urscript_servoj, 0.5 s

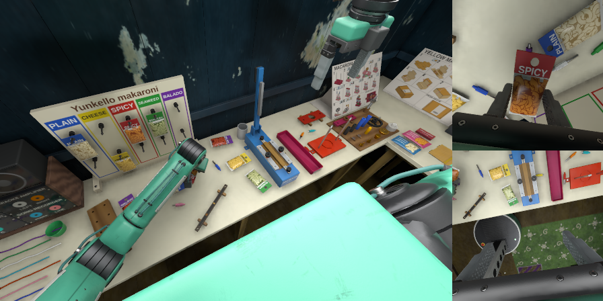R joints 13 112 8 120 119 -96 30, 395 -442 518, 0 0 -100, 1 -100 0, 110. L joints 38 -1 -60 85 13 -94 20, 587 -91 94, 37 -1 -93, 59 77 22, 50. Torso joints 702. Base. Camera 136 -24 748, 57 -28 -78, -43 -90 1
servoj([0.2305, 1.9495, 0.1310, 2.0896, 2.0787, -1.6826, 0.5233]) # right
rq_move(0) # right
servoj([0.6676, -0.0231, -1.0426, 1.4787, 0.2336, -1.6345, 0.3531]) # left
rq_move(140) # left
set_torso([0.702])
set_base([0.000, 0.000, 0.0000])

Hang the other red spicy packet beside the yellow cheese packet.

servoj([0.7237, 0.0917, -1.1667, 1.5934, 0.2117, -1.5814, 0.1101]) # left
rq_move(142) # left
set_base([0.000, 0.000, 0.0001])
